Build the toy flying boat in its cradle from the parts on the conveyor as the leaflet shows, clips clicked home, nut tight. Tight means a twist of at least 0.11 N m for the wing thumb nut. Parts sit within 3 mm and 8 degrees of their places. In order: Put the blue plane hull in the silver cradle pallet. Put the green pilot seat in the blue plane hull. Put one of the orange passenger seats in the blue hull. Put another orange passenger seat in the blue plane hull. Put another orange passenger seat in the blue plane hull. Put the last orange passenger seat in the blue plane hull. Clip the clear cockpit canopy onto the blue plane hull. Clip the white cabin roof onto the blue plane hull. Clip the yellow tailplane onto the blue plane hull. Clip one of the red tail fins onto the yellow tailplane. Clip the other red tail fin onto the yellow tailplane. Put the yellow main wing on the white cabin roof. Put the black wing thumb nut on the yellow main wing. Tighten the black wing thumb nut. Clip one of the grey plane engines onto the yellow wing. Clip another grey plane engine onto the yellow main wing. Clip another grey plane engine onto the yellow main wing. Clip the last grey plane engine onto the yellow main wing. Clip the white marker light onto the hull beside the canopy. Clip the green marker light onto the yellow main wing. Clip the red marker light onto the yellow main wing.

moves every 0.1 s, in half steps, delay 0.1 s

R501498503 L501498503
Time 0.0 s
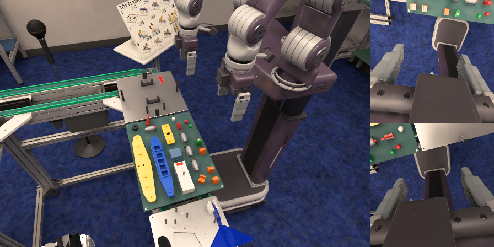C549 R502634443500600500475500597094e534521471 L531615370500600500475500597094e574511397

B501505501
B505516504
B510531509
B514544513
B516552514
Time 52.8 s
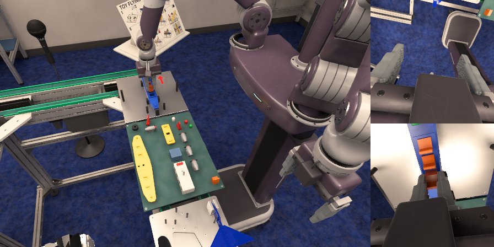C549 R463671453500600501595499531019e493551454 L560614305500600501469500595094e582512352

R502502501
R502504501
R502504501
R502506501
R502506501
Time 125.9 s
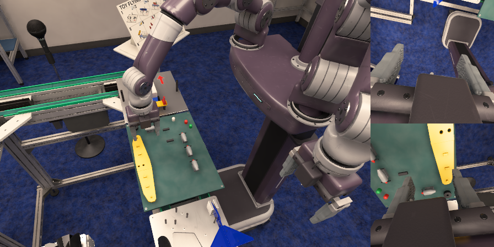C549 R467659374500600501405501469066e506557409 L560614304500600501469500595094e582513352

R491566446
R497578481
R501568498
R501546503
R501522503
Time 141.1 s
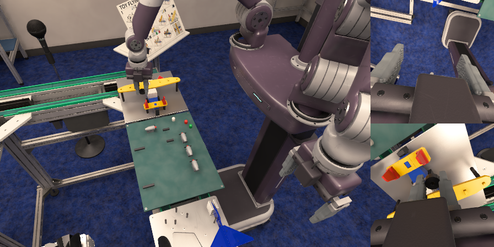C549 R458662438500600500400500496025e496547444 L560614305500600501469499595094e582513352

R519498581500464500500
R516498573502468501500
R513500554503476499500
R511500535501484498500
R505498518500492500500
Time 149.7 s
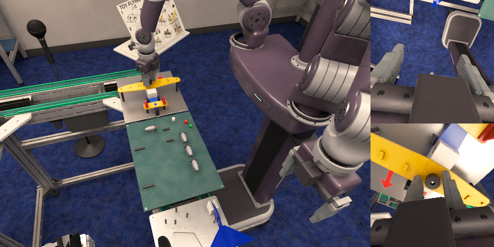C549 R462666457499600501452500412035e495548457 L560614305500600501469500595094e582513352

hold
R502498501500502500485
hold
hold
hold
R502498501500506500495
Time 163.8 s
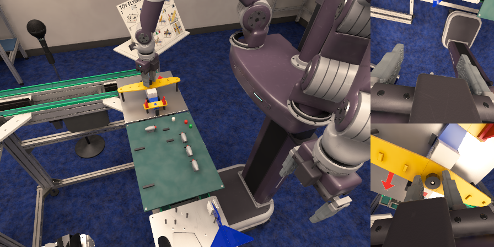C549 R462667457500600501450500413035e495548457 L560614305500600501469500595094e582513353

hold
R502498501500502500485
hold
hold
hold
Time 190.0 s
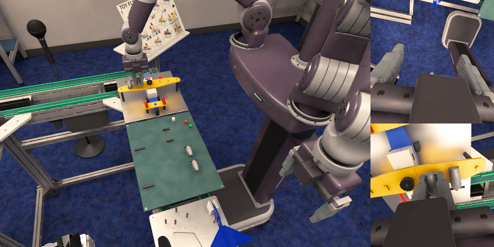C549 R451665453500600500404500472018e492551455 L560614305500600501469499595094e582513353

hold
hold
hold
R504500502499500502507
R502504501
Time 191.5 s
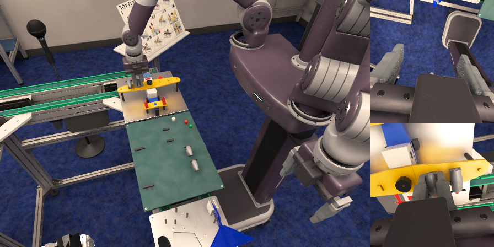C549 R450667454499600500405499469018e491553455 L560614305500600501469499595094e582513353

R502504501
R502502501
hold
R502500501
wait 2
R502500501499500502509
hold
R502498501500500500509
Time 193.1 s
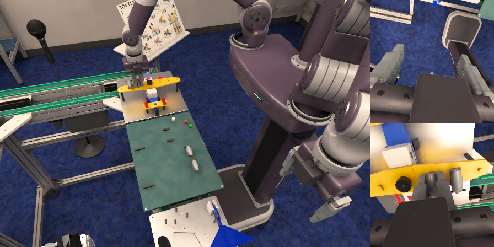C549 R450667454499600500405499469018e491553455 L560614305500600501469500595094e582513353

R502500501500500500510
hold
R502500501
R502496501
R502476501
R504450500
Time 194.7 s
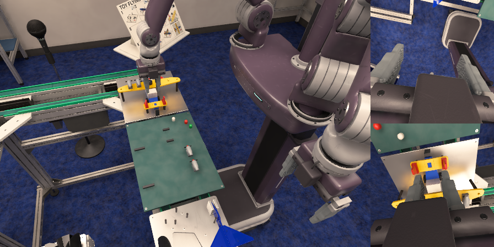C549 R471652425498600501405499469032e507536438 L560614305500600501469500595094e582513353

R566500413
R566498413
R566498413
R566500415
R564500414
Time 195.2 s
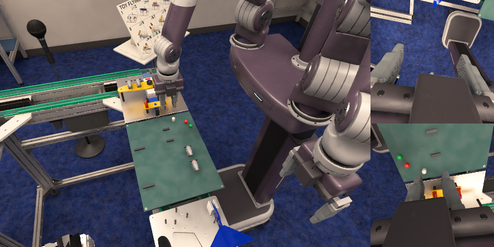C549 R487652403499600500405499470032e517535425 L560614305500600501469500595094e582513353

R564502414
R565514417499500497500
R560532424
R543560447498500499500
R524584471
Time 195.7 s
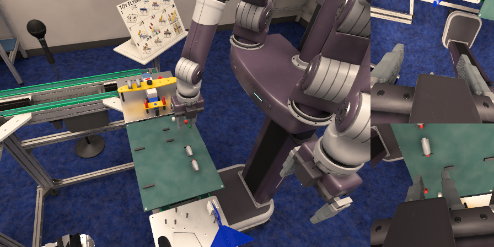C549 R503655381499600501405499470032e525539411 L560614304500600501469500595094e582513353

R511590490
R504580500
R503560503
R501542503
R502522501
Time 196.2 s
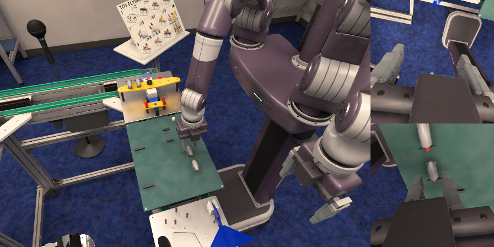C549 R506676376499600500405500470032e522556401 L560614305500600501469500595094e582513353

hold
hold
hold
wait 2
R500498504
hold
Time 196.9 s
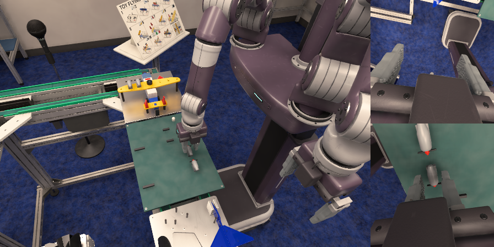C549 R506678376499600500405499470032e522557401 L560614304500600501469499595094e582513353

hold
hold
R501514503
R502530501
R502532501
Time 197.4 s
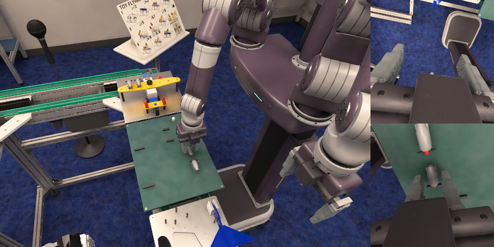C549 R506680377499600500405499470032e522558401 L560614305500600501469499595094e582513353

R501524503
R501514503
hold
R501500503500500500500
R501498503500500500480
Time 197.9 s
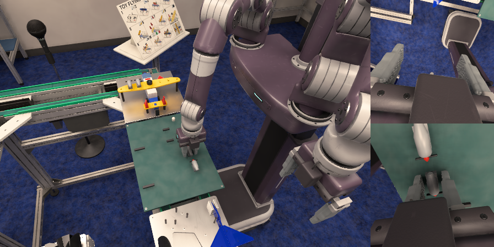C549 R506685377499600500405500470032e521563399 L560614305500600501469499595094e582513353

hold
hold
hold
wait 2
R501476503
R499450506
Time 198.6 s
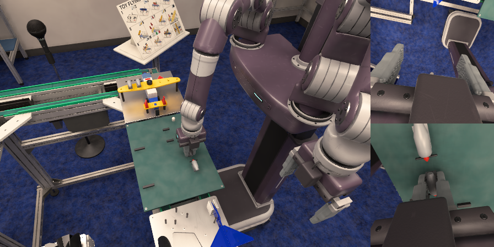C549 R506685377499600500405500470018e521563399 L560615304500600501469499595094e582513353

R494426519
R488416536
R481424559501498498500
R472444577
R466470592
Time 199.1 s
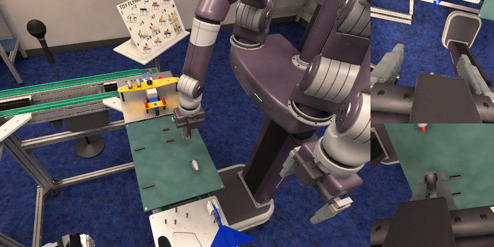C549 R503666385500600499405499469018e522547408 L560615304500600501469499595094e582513353

R462488597
R463498599
R462500601
R462500601
R464500602
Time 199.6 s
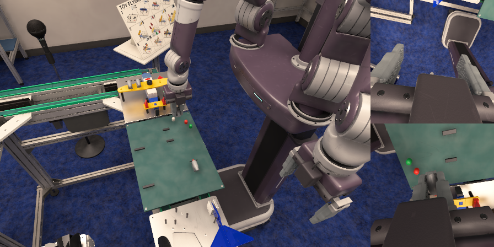C549 R493664410500600499405500469018e514541423 L560615304500600501469499595094e582513353

R464500602
R462500601
R462500601
R462500601
R465500600
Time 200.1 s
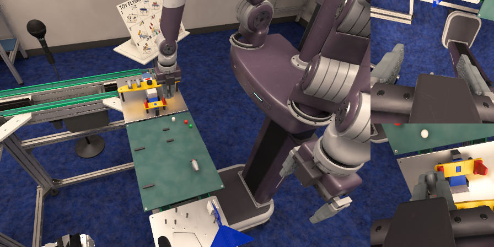C549 R483664436500600499405500469018e506541441 L560614305500600501469499595094e582513353

R465500598
R468500588
R471502577
R479504557
R488504538
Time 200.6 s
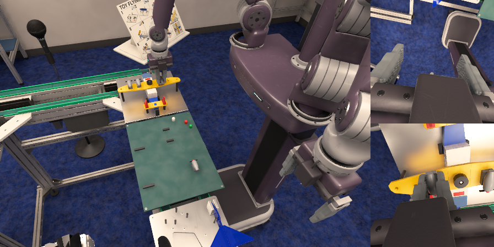C549 R474665459500600500405500469018e501543459 L560614305500600501469499595094e582513353

R494502519
hold
hold
R502498501
hold
hold
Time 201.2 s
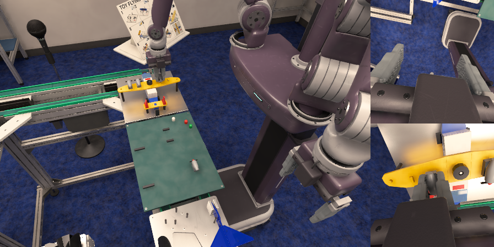C549 R473665461500600500405500469018e500543460 L560614305500600501469499595094e582513353

R501502503499500502507
R501504503
R502506501
R502506501
R502506501
R502506501
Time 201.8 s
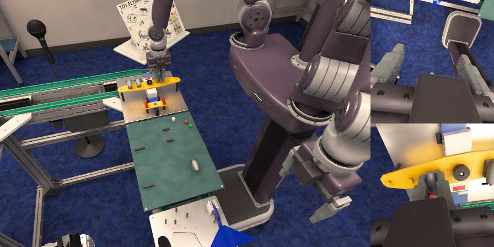C549 R473666462499600500405499469018e499544461 L560614305500600501469500595094e582513353

R502508501
R502508501
hold
R501506503
R501504503
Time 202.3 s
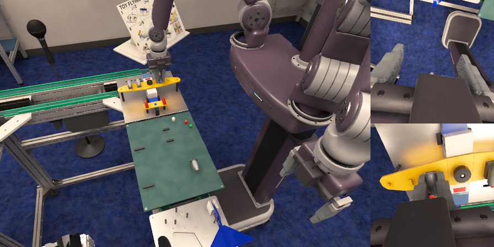C549 R473667462499600500405499469018e499545461 L560614305500600501469499595094e582513353

R501502503
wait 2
R501502503500500500509
hold
R501500503
R501498503500500500509
R501496503
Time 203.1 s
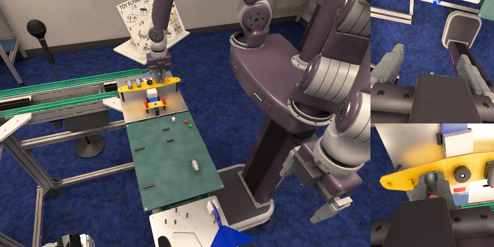C549 R473667462499600500405499468018e499545461 L560614305500600501469499595094e582513353

hold
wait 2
R502500501
R502502501500500500514
R501502503500500500510
hold
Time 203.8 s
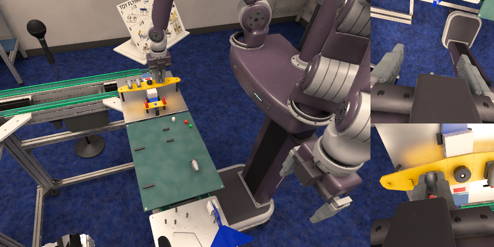C549 R473667462499600500405499468032e499545461 L560614305500600501469500595094e582513353

hold
R503494499
R503474499
R504454495
R515454465
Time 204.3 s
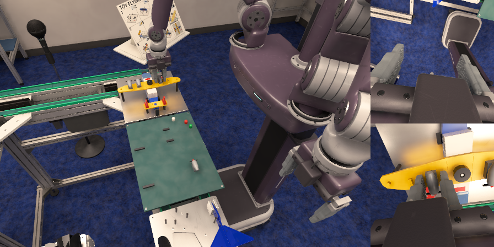C549 R473666462499600500405499468028e500544461 L560614305500600501469500595094e582513353

R531468430500500500504
R538484408
R539492401
R540498400
R539500401
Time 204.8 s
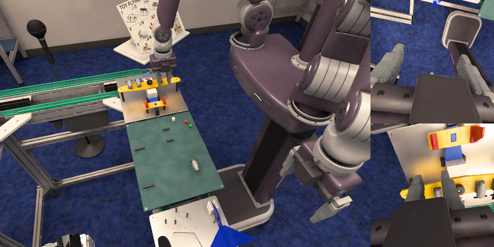C549 R480659444499600501405499469032e506537449 L560614305500600500469500595094e582513353

R541500402
R542500400
R542500400
R540500400
R540500400
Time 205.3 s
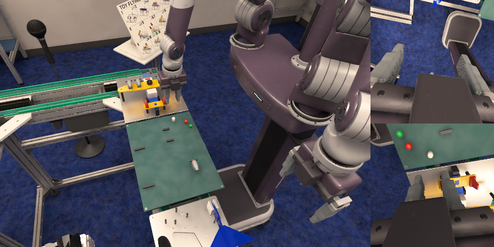C549 R489659418499600501405499468032e513537431 L560614305500600500469500595094e582513353

R542500400
R542500400
R540498400
R540500400
R540500400
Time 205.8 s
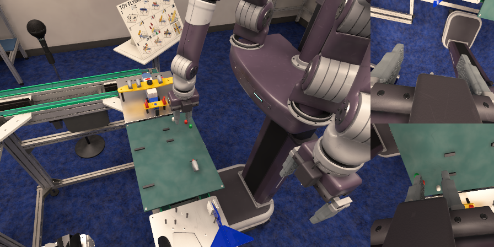C549 R500659392499600501405499469032e522540415 L560614304500600501469500595094e582513353

R541502402498502499500
R540508404
R535530415498500499500
R529552430
R516568459
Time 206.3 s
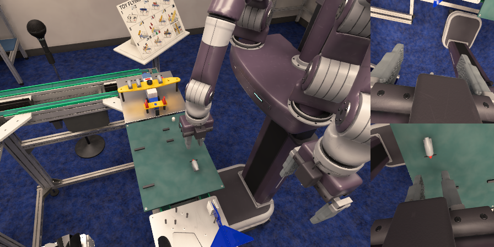C549 R509661366499600501405500469032e529547402 L560614304500600501469500595094e582513353

R506572485
R502560501
R500542504
R501520503
hold
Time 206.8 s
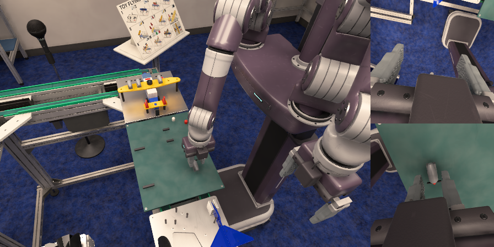C549 R511677361500600501405500469032e528561395 L560614305500600501469499595094e582513353

hold
hold
R499514502
R499530502
R501532503
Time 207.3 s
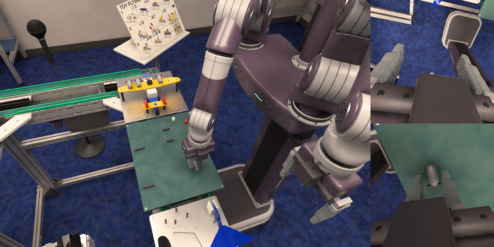C549 R511680361499600501405500469032e528564394 L560614305500600501469499595094e582513353

R501524503
R501514503
R501506503
hold
hold
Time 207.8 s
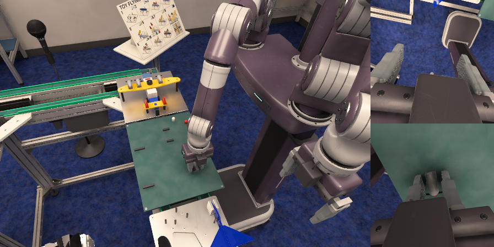C549 R511685361499600500405500469032e527568393 L560614304500600501469499595094e582513353

R501498503500500500480
hold
hold
hold
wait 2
R500474504
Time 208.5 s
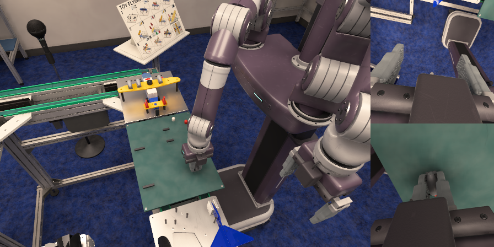C549 R511685361499600501405500469018e527568393 L560614304500600501469499595094e582513353

R500446509
R496422524
R490416543
R483428569
R477452588
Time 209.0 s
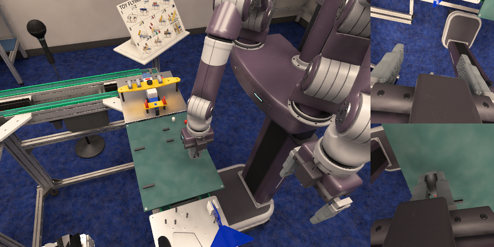C549 R510669367499600500405499469018e528555398 L560615304500600501469499595094e582513353

R474476600501500498500
R471490605
R472498608e464476547 Le500502500
R472500608
R470500607
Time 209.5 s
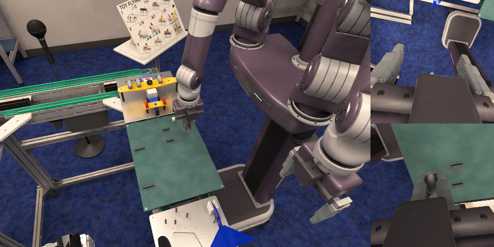C549 R502665392500600499405500469018e521544412 L560615305500600501469499595094e582514353

R470500609
R471500610
R471500610
R472498608
R472498608
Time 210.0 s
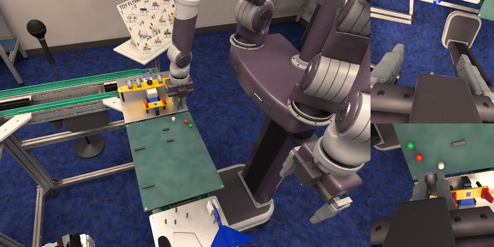C549 R494665423500600499405500469018e510540432 L560614305500600501469499595094e582514353

R472500608
R472500608
R472498608
R471498605
R475498596
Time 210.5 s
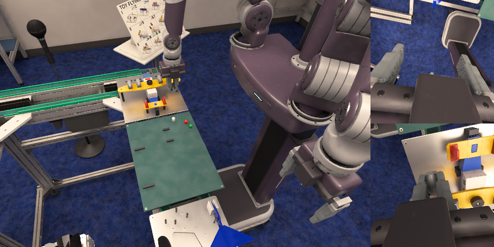C549 R487665447500600499405500469018e504540448 L560614305500600501469499595094e582514353

R479498583502498501500
R483498563
R488500543502500501500
R495500522
R499498508
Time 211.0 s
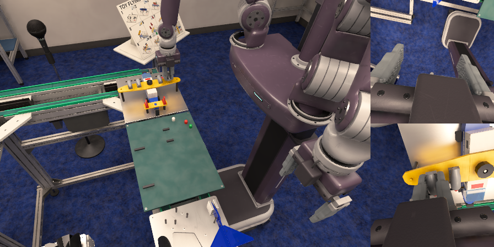C549 R482665464500600500405500468018e502541462 L560614305500600501469499595094e582514353

hold
hold
hold
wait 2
R503498499
hold
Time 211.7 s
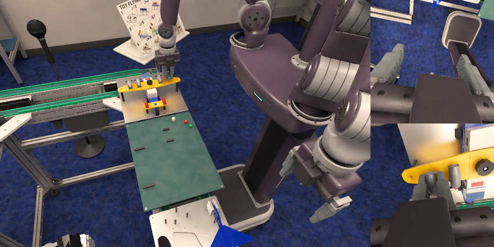C549 R482665464500600500405500468018e502541463 L560614305500600501469500595094e582514353

hold
hold
R502504501500500500507
R502506501
R502508501499500502500
R502506501
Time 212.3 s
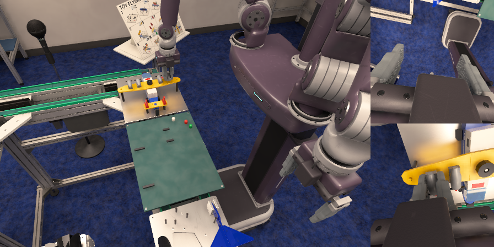C549 R482666464499600500405499468018e502542463 L560614305500600501469500595094e582514353

R502506501
R502506501
R502508501
R502508501
hold
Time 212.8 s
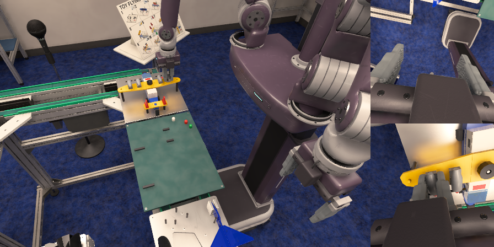C549 R482667464499600500405499468018e501543463 L560614305500600501469499595094e582514353

hold
R502504501
R502502501
hold
hold
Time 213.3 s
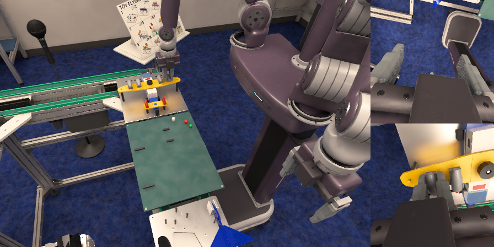C549 R482667464499600500405499468018e501543463 L560614305500600501469499595094e582514353

R503502499500500500509
hold
R502500501498500499509
R502498501498500499509
hold
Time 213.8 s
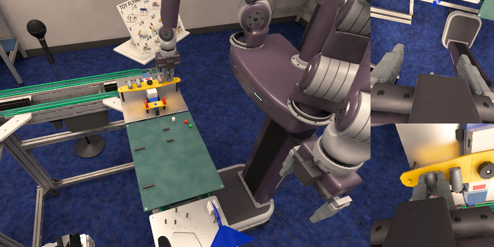C549 R482667464499600500405499468018e501543463 L560614305500600501469500595094e582514353

R502496501
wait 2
R503500499
R503502499500500500515
R502502501500500500510
hold
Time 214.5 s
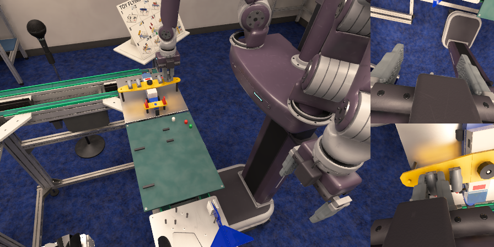C549 R482668464499600500405499468033e501543463 L560614305500600501469500595094e582514353

hold
R502494501
R502474501
R503448499
R502422495
